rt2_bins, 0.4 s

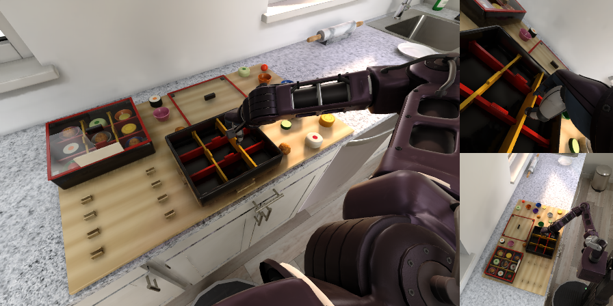R 452 -263 984, 0 -1 -100, 100 -2 0, 16, tips 12 18 104, 12 56 105, 6 38 53, -8 36 47, -17 34 44. Base. Camera 114 -43 1420, 53 -32 -79, -52 -85 0

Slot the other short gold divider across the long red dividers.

0 128 128 121 128 128 128 253 128 128 128 128 128 128 128 128 128 128 128 128 128 128 128 128 128 128
